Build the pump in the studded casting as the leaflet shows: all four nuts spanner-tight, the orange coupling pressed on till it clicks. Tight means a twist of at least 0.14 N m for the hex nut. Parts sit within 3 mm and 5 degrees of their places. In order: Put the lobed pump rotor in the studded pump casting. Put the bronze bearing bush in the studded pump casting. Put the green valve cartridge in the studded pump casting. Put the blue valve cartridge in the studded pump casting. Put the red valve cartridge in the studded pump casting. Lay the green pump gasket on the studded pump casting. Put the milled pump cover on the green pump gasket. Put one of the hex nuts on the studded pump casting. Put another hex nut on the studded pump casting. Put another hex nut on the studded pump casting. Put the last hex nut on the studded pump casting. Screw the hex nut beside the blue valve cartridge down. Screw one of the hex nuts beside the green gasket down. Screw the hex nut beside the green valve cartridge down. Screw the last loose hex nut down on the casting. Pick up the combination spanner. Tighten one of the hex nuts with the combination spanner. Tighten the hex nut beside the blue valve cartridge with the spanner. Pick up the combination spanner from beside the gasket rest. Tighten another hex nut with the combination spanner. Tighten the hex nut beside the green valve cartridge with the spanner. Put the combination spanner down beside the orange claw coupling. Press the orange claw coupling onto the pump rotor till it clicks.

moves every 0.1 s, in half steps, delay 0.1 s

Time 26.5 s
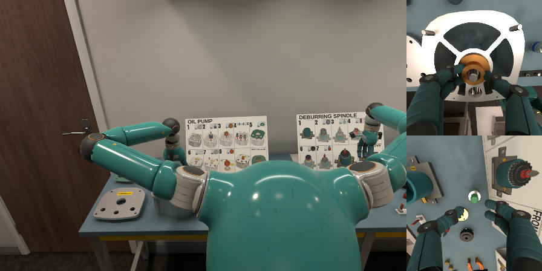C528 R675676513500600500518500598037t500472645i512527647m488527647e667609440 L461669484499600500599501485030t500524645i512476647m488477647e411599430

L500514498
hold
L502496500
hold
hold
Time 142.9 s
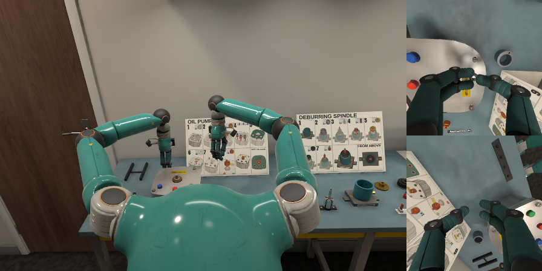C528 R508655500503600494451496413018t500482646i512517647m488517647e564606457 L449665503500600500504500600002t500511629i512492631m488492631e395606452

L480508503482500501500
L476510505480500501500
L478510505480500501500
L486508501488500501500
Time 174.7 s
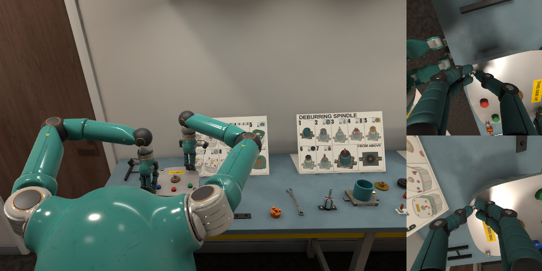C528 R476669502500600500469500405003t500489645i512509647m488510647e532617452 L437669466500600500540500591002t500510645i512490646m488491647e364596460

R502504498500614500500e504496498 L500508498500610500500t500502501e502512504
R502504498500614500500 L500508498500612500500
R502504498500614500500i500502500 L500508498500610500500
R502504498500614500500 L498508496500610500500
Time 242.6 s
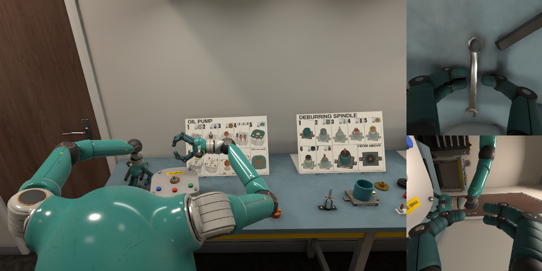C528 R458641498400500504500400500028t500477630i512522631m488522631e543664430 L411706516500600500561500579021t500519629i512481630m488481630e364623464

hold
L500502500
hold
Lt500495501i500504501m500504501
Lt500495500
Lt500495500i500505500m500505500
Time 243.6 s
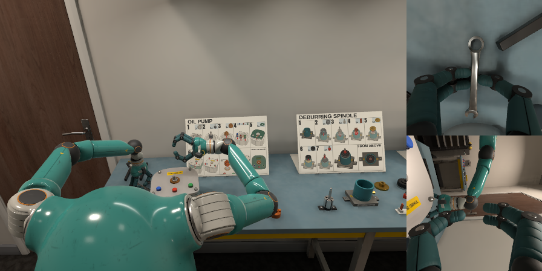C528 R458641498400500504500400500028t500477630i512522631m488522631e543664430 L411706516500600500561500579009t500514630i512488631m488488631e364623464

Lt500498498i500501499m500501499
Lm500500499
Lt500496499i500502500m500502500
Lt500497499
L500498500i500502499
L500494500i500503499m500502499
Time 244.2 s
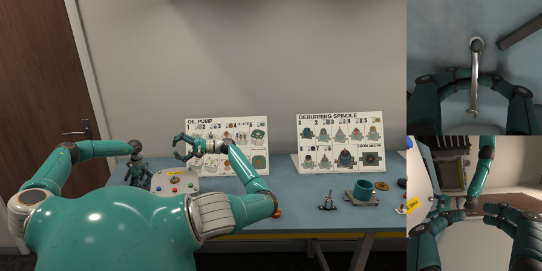C528 R458641498400500504500400500028t500477630i512522631m488522631e543664430 L411706516500600500561500579008t500514629i512488630m488488630e364623464

L500488500t500497499
L500484500m500503499
L500482500t500497499m500503499
L500484500t500496498i500503499
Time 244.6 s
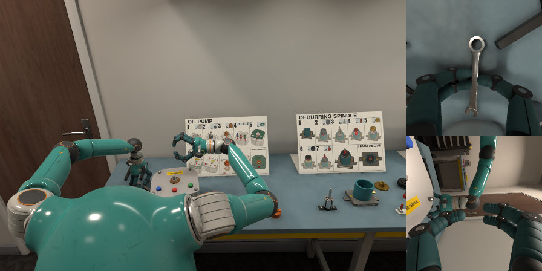C528 R458641498400500504500400500028t500477630i512522631m488522631e543664430 L411704516500600500561500579007t500513629i512489630m488489630e363622464

L500490500t500495498i500504499m500504498
Lt500495497i500504498
Lt500494497i500505498m500505497
hold
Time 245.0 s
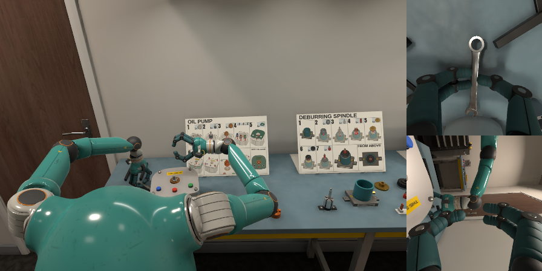C528 R458641498400500504500400500028t500477630i512522631m488522631e543664430 L411702516500600500561500579007t500513629i512489631m488489631e363621464

L500498500
L500490500
L500482500e500482500
L500472500
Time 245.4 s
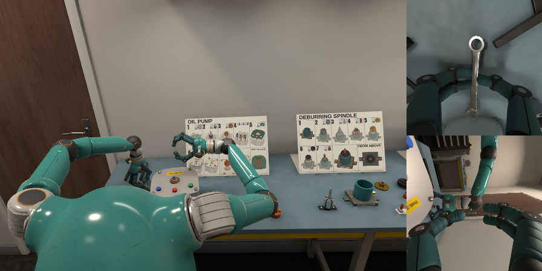C528 R458641498400500504500400500028t500477630i512522631m488522631e543664430 L411701516500600500561500579007t500513629i512489631m488489631e363620464

L500464500
L500448500
L500436500500502498500
L500430498505506490500
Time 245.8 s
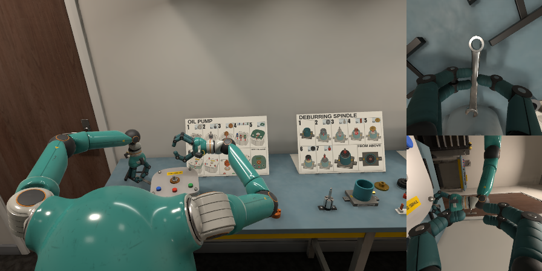C528 R458641498400500504500400500028t500477630i512522631m488522631e543664430 L411691516500600501561499579007t500513629i512489631m488489631e362615463

L498436496509510481500
L496444496514514469500
L496454494516518461500
L496460492517520459500
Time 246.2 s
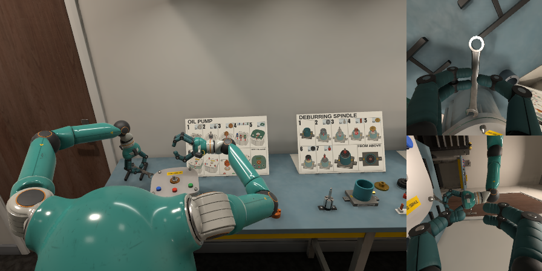C528 R458641498400500504500400500028t500477630i512522631m488522631e543664430 L411678515518598508566481572007t500513629i512489631m488489631e351608459

R498500500 L496460494519522459500
R484500501e496496506 L496460494519520459500
R466500500e489496511 L498462492519520459500
R458498501e483500513 L498462492519520459500
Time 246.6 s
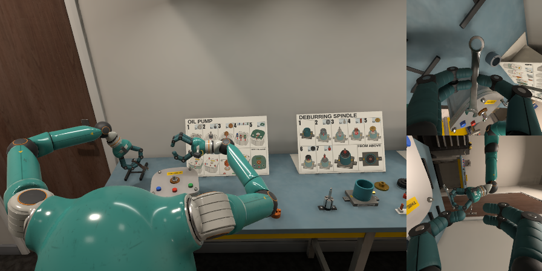C528 R456641498400500504500400500028t500477630i512522631m488522631e543664431 L411669514549586516566452557007t500513629i512489631m488489631e334611451

R456500501e481502515 L496464492519520459500
R456500501 L498462492519520459500
R458502501 L500464492519520459500
R458500501 L500464492519520459500
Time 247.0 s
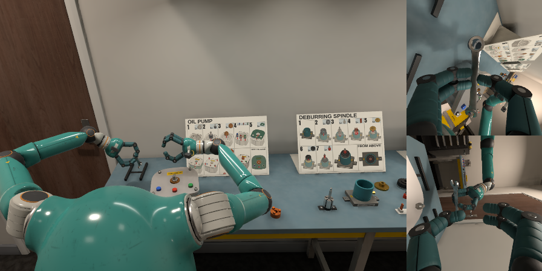C528 R446642499400500503500400500028t500477630i512522631m488522631e539664434 L412660512575564517555426539007t500513629i512489631m488489631e324618444

R458500501 L498464494519520459500
R458500501 L500464494519522459500
R458500501 L500464492519522459500t500495497i500506496
R458500501 L502464492519520459500
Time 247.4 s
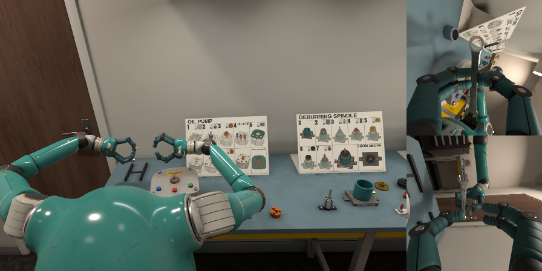C528 R437641499400500503500400500028t500477630i512522631m488522631e534665437 L413652510592537511534408520007t500513629i512489631m488489631e320630440

R458500501e479494515 L502464492520520459500
R458500501e479494515 L502466492520520459500
R458500501e477496515 L502470494516518463500
R462502502 L502484498509512477500
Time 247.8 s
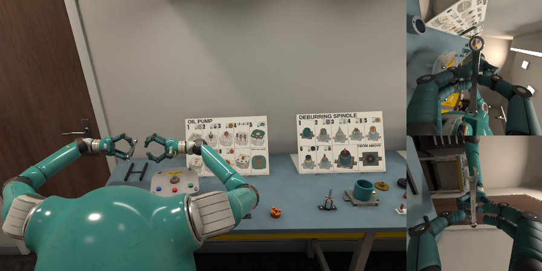C528 R427641499400500503500400500028t500477630i512522631m488522631e529664440 L413643508600506499506400502007t500513629i512489631m488489631e324643440

R466498500
R476500501 L500498498
R488500499
R496500500
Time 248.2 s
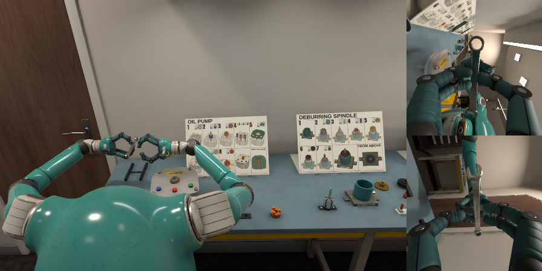C528 R421641499400500503500400500028t500477630i512522631m488522631e524664442 L413641508600499496499400499007t500513629i512489631m488489631e327647441

hold
hold
R500500500
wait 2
R498500500502500498500
hold
R498498500502500498500
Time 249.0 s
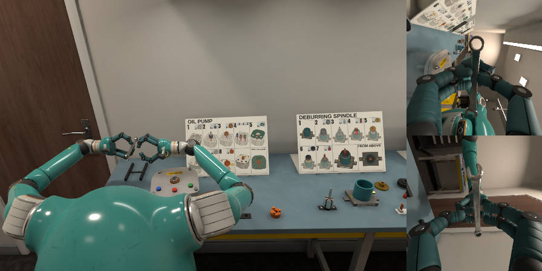C528 R420641499400500504500400500028t500477630i512522631m488522631e524664443 L413641508600499496499400499007t500513629i512489631m488489631e327647441

hold
R498498500502500498500
hold
R498498500502498498500
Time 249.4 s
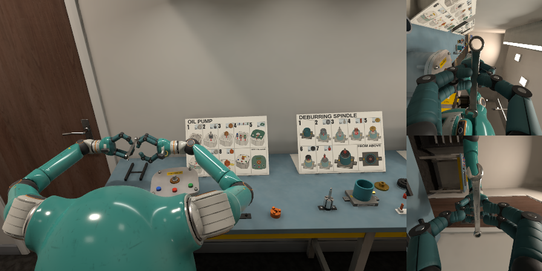C528 R420641499400502504498400498028t500477630i512522631m488522631e524663443 L413641508600499496499400499007t500513629i512489631m488489631e327647441

R498500500
R498500500502500498500
R498500500
R498498498
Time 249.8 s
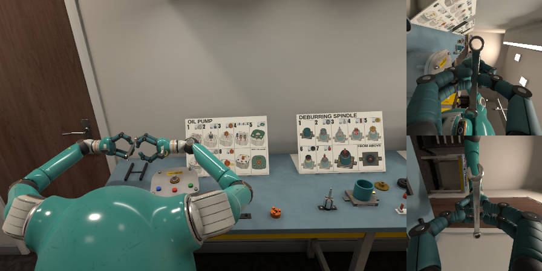C528 R419641499400503503497400497028t500477630i512522631m488522631e524662444 L413641508600499496499400499007t500513629i512489631m488489631e327647441

R498498498500500498500
R498500500
R498498500502500498500
R498500500
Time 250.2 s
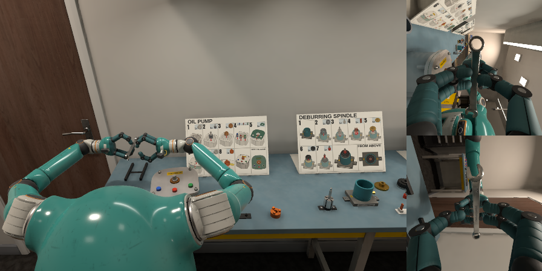C528 R419641499400504503496400497028t500477630i512522631m488522631e524662444 L413641508600499496499400499007t500513629i512489631m488489631e327647441

R498498500500500498500
R498500500500500496500
R498498500
R498500500500500498500 Lt500496498
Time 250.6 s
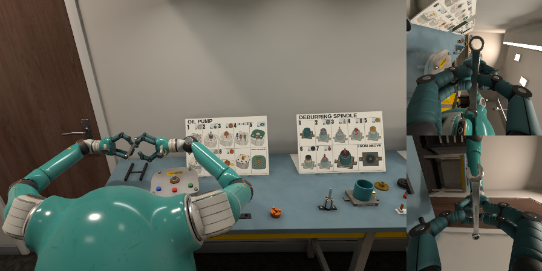C528 R419641499400506503494400496028t500477630i512522631m488522631e524661444 L413641508600499496499400499007t500513629i512489631m488489631e327647441

R498500500500500498500
R498498500
R498498500500500498500
R498498500
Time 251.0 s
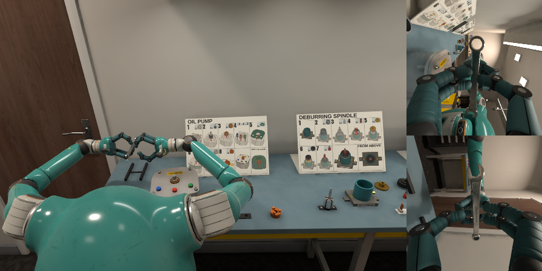C528 R418640499400507503493400496028t500477630i512522631m488522631e524660445 L413641508600499496499400499007t500513630i512489631m488489631e327647441

R498498500500500498500
R498500500500500496500
R498498500
R498498500500500498500
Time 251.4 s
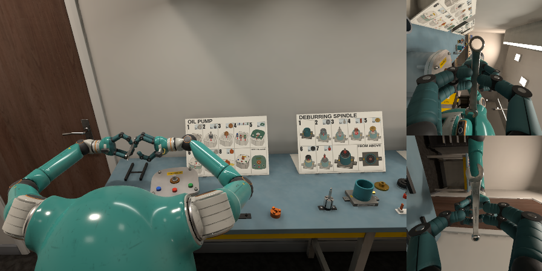C528 R418640499400509503491401496028t500477630i512522631m488522631e524659446 L413641508600499496499400499007t500513630i512489631m488489631e327647441

hold
R498500500498500498500
hold
R498498500500500498500
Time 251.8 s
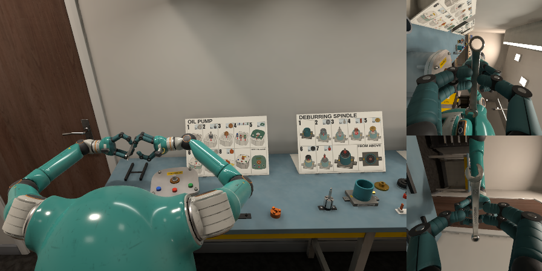C528 R417640499401510503490401496028t500477630i512522631m488522631e524658446 L413641508600499496499400499007t500513630i512489631m488489631e327647441

R498498500500500498500
R498498498498500498500
R498500498498500498500
R498498500498500498500
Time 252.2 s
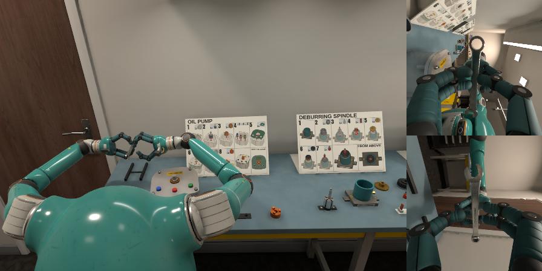C528 R417640499401512503488401497028t500477630i512522631m488522631e524657447 L413641508600499496499400499007t500513630i512489631m488489631e327647441

R498498500
R498500500498500498500
R498500500
R498500500498500498500
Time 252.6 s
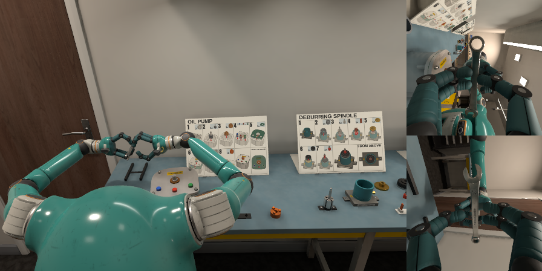C528 R416640499401513503487401498028t500477630i512522631m488522631e524656447 L413641508600499496499400499007t500513630i512489631m488489631e327647441

R498500500
R496500500
R492498500498500498500
R488498499
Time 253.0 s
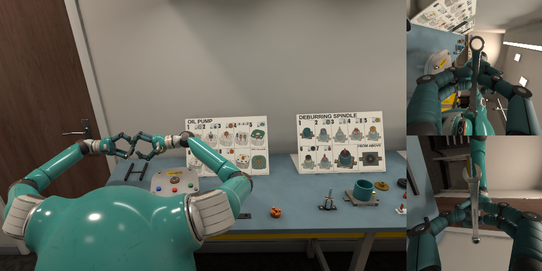C528 R416640499401514503486401499028t500477630i512522631m488522631e524655448 L413641508600499496499400499007t500513630i512489631m488489631e327647441

R484500501
R480502501
R482502501
R488502499
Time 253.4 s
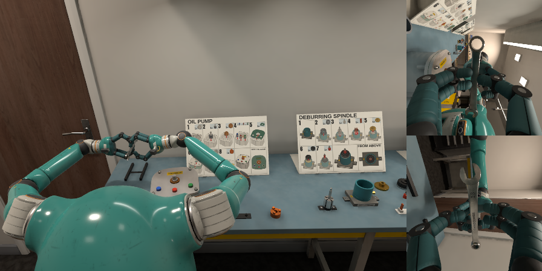C528 R412640499401515502485401500028t500477630i512522631m488522631e522654449 L413641508600499496499400499007t500513630i512489631m488489631e327647441

R492502500 Li500507495m500505498
hold
R500500500
hold
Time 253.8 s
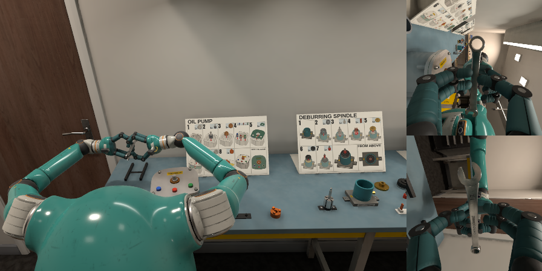C528 R410640499401515503485401500028t500477630i512522631m488522631e520654449 L413641508600499496499400499007t500513630i512489630m488489631e327647441

Rt500506500i500496500m500496500
R502500500t500507500i500495500m500495500
Ri500495500m500495500
Ri500495500m500495500e506494500
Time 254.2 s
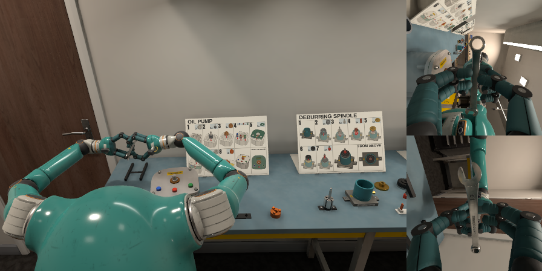C528 R411640499401515503485401500022t500481630i512519631m488519631e521654449 L413641508600499496499400499007t500514630i512489630m488489631e327647441

Rt500502500i500495500m500495500
Rt500502500i500495500m500495500
Rt500503500i500495500m500495500
Rt500501500i500499500m500495500
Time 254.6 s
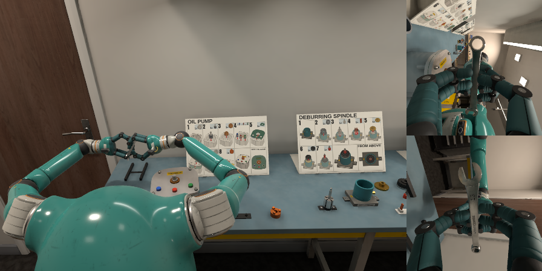C528 R411640499401515503485401500013t500484630i512514631m488514631e521653449 L413641508600499496499400499007t500514630i512489630m488489631e327647441

Rt500501498i500499499m500499499
Rt500505496i500496497m500497497
Rt500509494i500493496m500494496 Lt500494497i500505497
Ri500493496m500493496 Lt500496498i500504498m500503498
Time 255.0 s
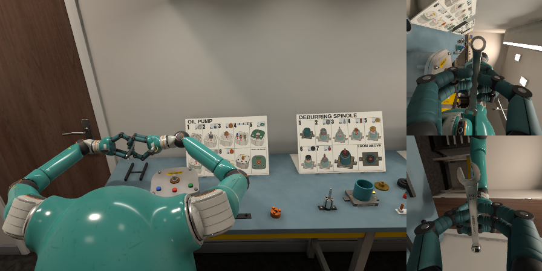C528 R411640499401515503485401500011t500485629i512513630m488512631e521653449 L413641508600499496499400499007t500514630i512490630m488489631e327647441

Rt500509496i500492497m500492497 Lt500499499i500501499m500501499
Lt500501500i500499500m500499500
Lt500502500i500498500m500498500
Rm500492496 Lt500504500i500496500m500496500
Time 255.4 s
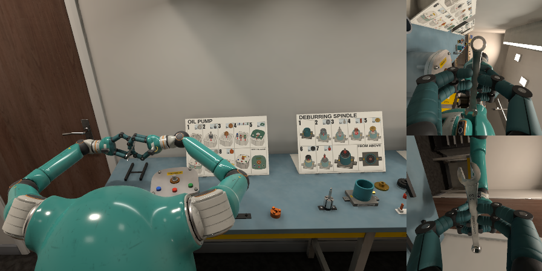C528 R411640499401515503485401500008t500486629i512511630m488511630e521653449 L413641508600499496499400499007t500514630i512490630m488489630e327647441

Lt500505500i500495500m500495500
Rt500505497i500497499m500496498 Lt500507500i500492501m500490500
Rt500503498i500500501m500499500 Li500493501
Lm500495500
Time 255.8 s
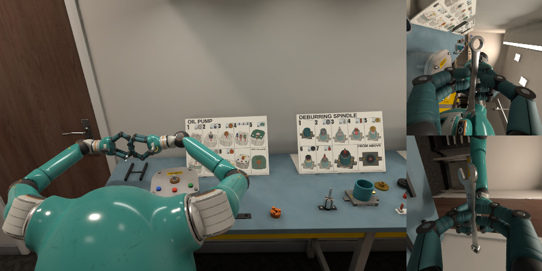C528 R411640499401515503485401500005t500487630i512509629m488509629e521653449 L413641508600499496499400500018t500519630i512485630m488484631e327647441

Li500497500m500499500
hold
Lt500500499
hold
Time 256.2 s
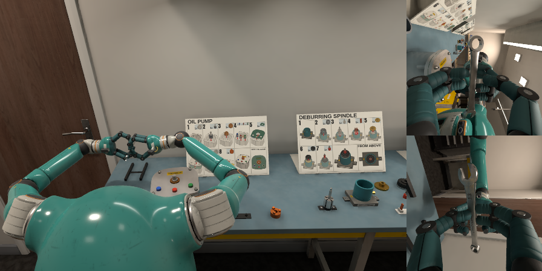C528 R411640499401515503485401500006t500487630i512509630m488510630e521653449 L413641508600499496499400500026t500522630i512479630m488479631e327647441

hold
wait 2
L496500502
L474500502
L448500501500500502500
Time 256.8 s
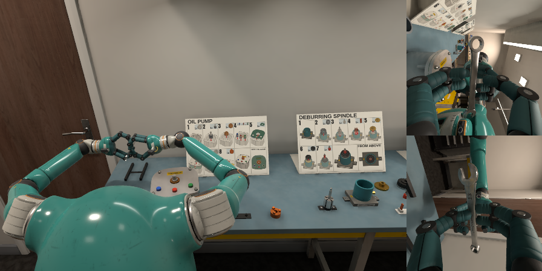C528 R411640499401515503485401500006t500487630i512509630m488510630e521653449 L412641508600499496499400500026t500522629i512479630m488479631e327647441

L428500498501500512500e467468482
R502498500502498500500 L420498493501500522500
R516496499510490495500 L429496484502500538500
R530496500521482489500 L439498476503500552500
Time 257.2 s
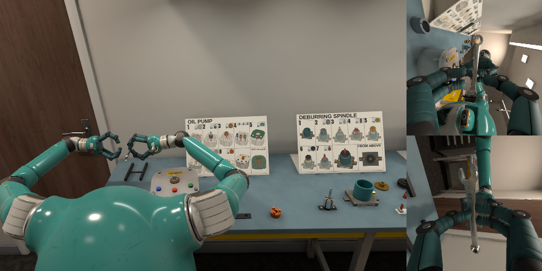C528 R411640499401516501484401498006t500487630i512509630m488510630e521654450 L397642507599511496511401499026t500522629i512479630m488479631e321641438

R532500504531472484500 L444496471503500556500
R526510506537464478500 L448498467501500556500
R513514509540464472500 L450498465503500556500
R506522508538464470500 L450498463502502558500
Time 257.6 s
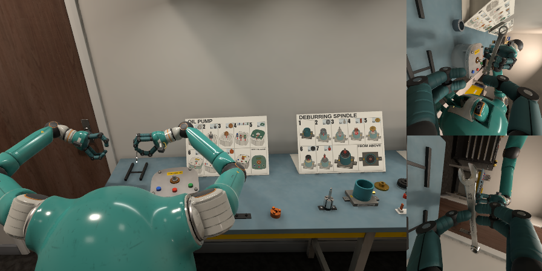C528 R418641499406531485475408469006t500487630i512509630m488510630e519648453 L384642500586551497551414498026t500522629i512479630m488479631e313625432

R502524508536466466500 L450498463502500558500
R499524510536468462500 L452500463503500556500
R499524510536470460500 L452500461501500556500
R498526508535472458500 L452500461501500556500
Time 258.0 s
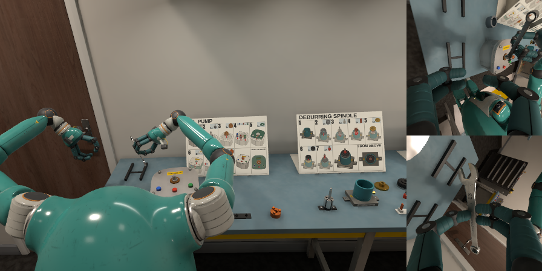C528 R418647501423559476466429438006t500487630i512510630m488510630e509635458 L373643492557582499582443497026t500522629i512479630m488479631e310612427

R496524508533476456500 L452502463502500558500
R496524508531478454500e450440505 L454502463503502556500
R496524506531480452500e448444501 L458502465501500552500
R496524504531482452500e446452499 L462502470501500546500
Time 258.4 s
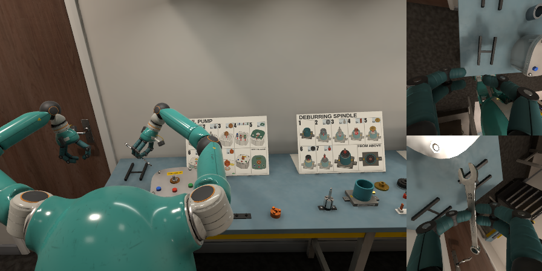C528 R418654503451585482461460417006t500487630i512510630m488510630e498623461 L361643484517598500598483496026t500522629i512479630m488479631e310605425

R494526502531486450500 L477502483500500528500
R494528504531490450500
R494532502527494456500
R496538500520496465500
